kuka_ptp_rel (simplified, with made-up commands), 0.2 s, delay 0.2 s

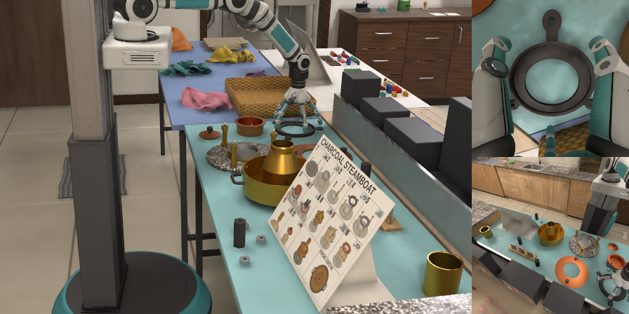R joints -28 83 52 0 45 -75, 652 317 37, 0 0 -100, -23 97 0, 158, tips 0 -98 142, 93 -30 142, 58 79 142, -57 79 142, -93 -30 142. Torso joints 860. Base. Camera 258 -1929 847, 6 92 -39, 100 -6 2

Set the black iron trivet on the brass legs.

PTP_REL {A1 -0.14, A2 0.99, A3 -0.95, A4 -0.04, A5 0.05, A6 -0.33}
SET_thumb({thumb_x 0.0, thumb_y 3.9, thumb_z 2.9})
SET_index({index_x -4.2, index_y 1.6, index_z 3.6})
SET_middle({middle_x -3.4, middle_y -3.5, middle_z 3.3})
SET_ring({ring_x 3.2, ring_y -4.3, ring_z 3.2})
SET_little({little_x 4.7, little_y 1.8, little_z 3.3})
